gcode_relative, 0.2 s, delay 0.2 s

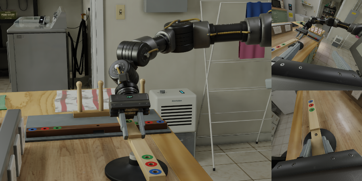R 684 -97 1007, 10 78 -62, 99 -13 0, 36. L 423 188 1199, 23 -94 -24, -97 -25 4, 110. Camera 1012 909 1389, -30 -92 -24, -95 31 0

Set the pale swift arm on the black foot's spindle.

T1 G91 G1 X-0.5 Y1.0 Z-5.6 A0.0 B0.0 C0.0 S25.8
